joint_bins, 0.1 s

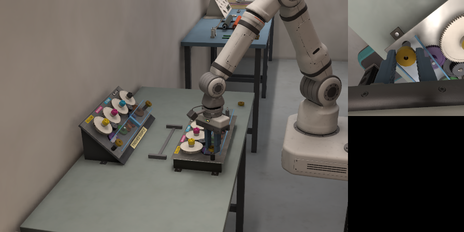R joints -40 22 121 0 38 -19, 394 282 96, 0 0 -100, 86 -51 0, 28. Torso joints 503. Base. Camera 105 1619 823, 28 -87 -41, -96 -29 -3

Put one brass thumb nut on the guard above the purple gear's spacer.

128 128 128 128 128 168 0 128 128 128 128
